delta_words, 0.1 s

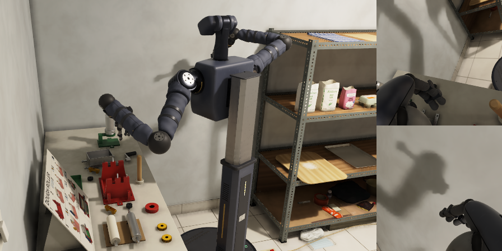R 209 513 2406, 0 100 0, -68 0 73, 96, tips 15 -12 123, 21 106 124, 4 106 125, -13 107 122, -28 104 102. L -281 717 1659, -1 100 1, -39 1 -92, 40, tips 15 -19 125, 24 -75 125, 7 -75 126, -10 -40 66, -22 -39 60. Base. Camera 961, 1 37 93, 100 -4 0

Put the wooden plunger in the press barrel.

R right 0 L right 48 down 16 near 16 cw 1 open 1t500500500i500500501m500500500r500500500l500500500 B500500500
